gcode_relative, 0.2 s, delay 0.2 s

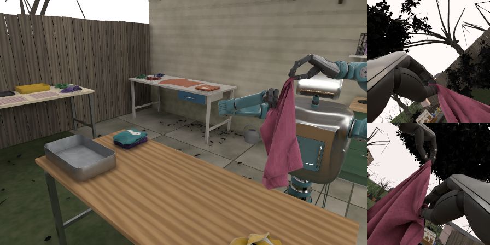R 544 -70 1298, 81 34 -48, 47 11 88, 3, tips 16 40 123, 21 58 125, 4 58 125. L 607 9 1447, 54 -63 -56, -37 43 -83, 0, tips 16 -42 123, 21 -56 125, 4 -55 124. Base. Camera 1528 270 1576, -72 -61 -34, -65 76 2

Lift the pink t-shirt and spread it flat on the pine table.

T1 G91 G1 X-2.4 Y-1.0 Z-1.5 A0.3 B-0.5 C0.4 S22.6
T1 M100 (thumb) 0.2 1.2 0.2
T1 M100 (index) -0.2 0.1 -0.1
T1 M100 (middle) 0.0 0.6 0.3
T2 M100 (index) -0.1 2.1 -0.5
